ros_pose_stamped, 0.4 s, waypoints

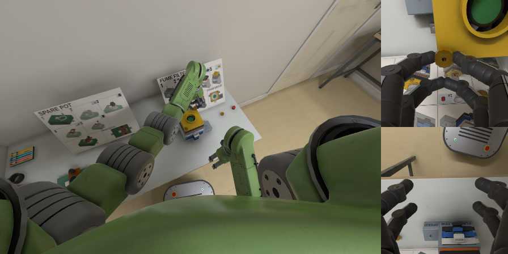R 233 -190 179, 0 0 -100, -26 97 0, 79, tips 18 -48 147, 18 47 146, -18 48 147, -18 -48 147. L 578 -113 157, 0 0 -100, -16 99 0, 17, tips 19 15 146, 18 -17 146, -18 -4 142, -18 5 142. Base. Camera 95 -11 856, 44 -7 -89, -17 -99 0
right_pose: {position: {x: 0.2328, y: -0.1904, z: 0.1790}, orientation: {x: -0.130, y: 0.992, z: 0.001, w: 0.002}}
right_gripper: {position: 0.0792}
right_thumb: {thumb_x: 0.0184, thumb_y: -0.0478, thumb_z: 0.1469}
right_index: {index_x: 0.0184, index_y: 0.0474, index_z: 0.1464}
right_middle: {middle_x: -0.0184, middle_y: 0.0484, middle_z: 0.1470}
right_ring: {ring_x: -0.0184, ring_y: -0.0481, ring_z: 0.1467}
left_pose: {position: {x: 0.5777, y: -0.1134, z: 0.1573}, orientation: {x: 0.082, y: -0.997, z: -0.001, w: 0.000}}
left_gripper: {position: 0.0168}
left_thumb: {thumb_x: 0.0194, thumb_y: 0.0154, thumb_z: 0.1457}
left_index: {index_x: 0.0184, index_y: -0.0174, index_z: 0.1463}
left_middle: {middle_x: -0.0184, middle_y: -0.0044, middle_z: 0.1418}
left_ring: {ring_x: -0.0184, ring_y: 0.0046, ring_z: 0.1415}
base: {forward: 0.0000, left: 0.0000, turn_left: 0.000}

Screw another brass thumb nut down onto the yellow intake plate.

right_pose: {position: {x: 0.2327, y: -0.1906, z: 0.1789}, orientation: {x: -0.130, y: 0.992, z: 0.001, w: 0.003}}
right_gripper: {position: 0.0796}
right_thumb: {thumb_x: 0.0184, thumb_y: -0.0477, thumb_z: 0.1469}
right_index: {index_x: 0.0184, index_y: 0.0478, index_z: 0.1463}
right_middle: {middle_x: -0.0184, middle_y: 0.0483, middle_z: 0.1471}
right_ring: {ring_x: -0.0184, ring_y: -0.0477, ring_z: 0.1467}
left_pose: {position: {x: 0.5746, y: -0.1282, z: 0.1583}, orientation: {x: -0.305, y: -0.952, z: 0.002, w: 0.001}}
left_gripper: {position: 0.0000}
left_thumb: {thumb_x: 0.0186, thumb_y: -0.0208, thumb_z: 0.1221}
left_index: {index_x: 0.0184, index_y: 0.0327, index_z: 0.1089}
left_middle: {middle_x: -0.0184, middle_y: 0.0314, middle_z: 0.1125}
left_ring: {ring_x: -0.0184, ring_y: -0.0318, ring_z: 0.1128}
base: {forward: 0.0002, left: 0.0000, turn_left: 0.000}
